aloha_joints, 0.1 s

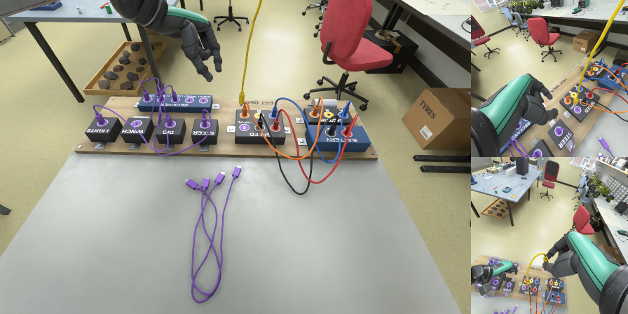R joints 136 19 -63 55 78 -101 57, 569 -86 521, 9 37 -92, 98 -20 1, 0, tips 14 36 125, 16 57 126, 7 45 64, -10 43 57, -22 42 51. L joints 109 44 -89 91 101 -53 29, 588 48 170, -17 -38 -91, -90 43 -1, 12, tips 15 -27 124, 15 -66 126, 7 -44 74, -10 -40 66, -21 -39 59. Torso joints 196. Base. Head 0 40. Camera 163 0 397, 64 0 -77, 0 -100 0
[1.899, 0.760, -1.561, 1.592, 1.764, -0.919, 0.514, 0.13, 0.015, -0.027, 0.124, 0.015, -0.066, 0.126, 0.007, -0.044, 0.074, -0.010, -0.040, 0.066, -0.021, -0.039, 0.059, 2.365, 0.336, -1.095, 0.963, 1.368, -1.758, 0.986, 0.00, 0.014, 0.036, 0.125, 0.016, 0.057, 0.126, 0.007, 0.045, 0.064, -0.010, 0.043, 0.057, -0.022, 0.042, 0.051, 0.196, 0.000, 0.000, 0.000, 0.000, 0.697]

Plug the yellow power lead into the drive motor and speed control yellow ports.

[1.899, 0.760, -1.561, 1.592, 1.764, -0.919, 0.514, 0.13, 0.015, -0.027, 0.124, 0.015, -0.066, 0.125, 0.007, -0.044, 0.074, -0.010, -0.040, 0.066, -0.021, -0.039, 0.059, 2.365, 0.336, -1.095, 0.962, 1.369, -1.758, 0.986, 0.00, 0.016, 0.047, 0.122, 0.017, 0.047, 0.123, 0.007, 0.045, 0.063, -0.010, 0.043, 0.056, -0.021, 0.041, 0.051, 0.196, 0.000, 0.000, 0.000, 0.003, 0.695]
